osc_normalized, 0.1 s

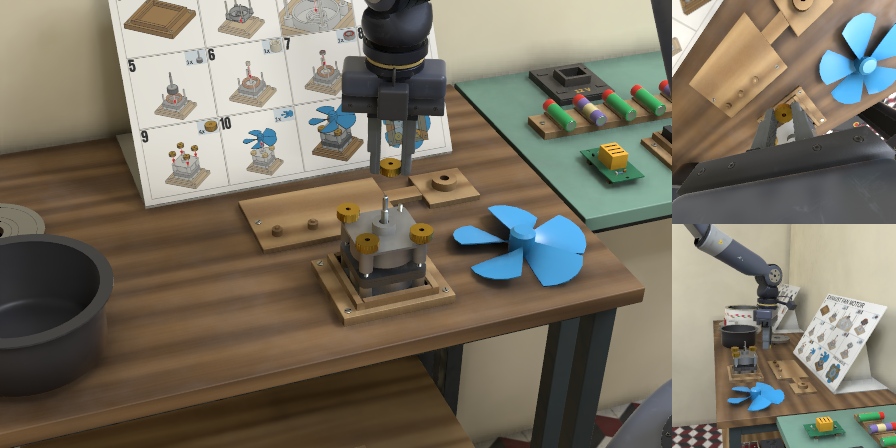R 542 -117 117, 0 -1 -100, -84 -55 0, 24. Base. Camera -61 797 772, 49 -66 -56, -80 -60 1

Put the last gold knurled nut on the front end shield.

[-0.053, 0.042, -0.014, -0.001, -0.002, 0.233, 0.99, 0.000, 0.000, 0.000]
